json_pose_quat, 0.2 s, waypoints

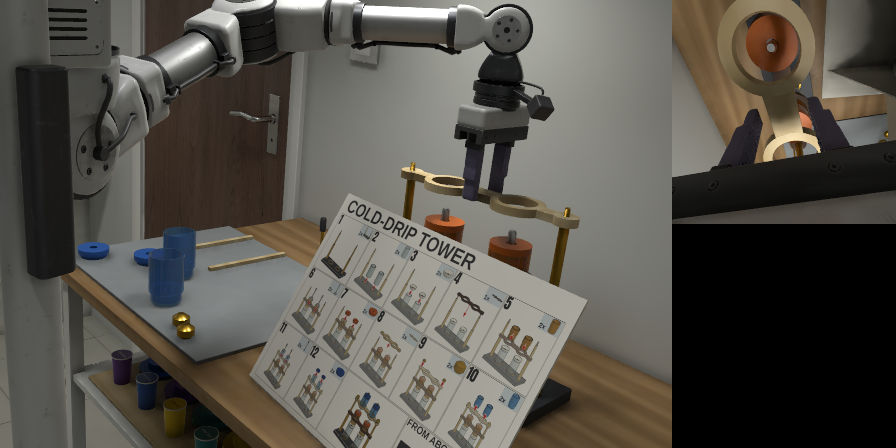R 747 -269 290, -1 0 -100, -99 17 1, 50. Base. Camera -218 -710 548, 77 56 -30, 60 -79 8
{"arm": {"position": [0.747, -0.269, 0.290], "rotation": [0.001, 0.645, -0.764, -0.003], "gripper": 0.050}, "base": [0.000, 0.000, 0.000]}

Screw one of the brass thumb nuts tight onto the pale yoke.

{"arm": {"position": [0.745, -0.266, 0.330]}}
